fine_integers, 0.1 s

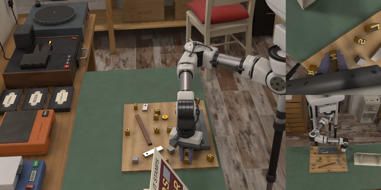R 651 75 34, -1 0 -100, 81 -59 -1, 20. Base. Camera 1080 1266 1150, -19 -81 -55, -96 26 -5
65147,7481,3380,-27935,-14238,65,2028,0,0,0

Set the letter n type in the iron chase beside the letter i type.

65146,7481,4331,-27936,-14247,65,8,-4,13,1
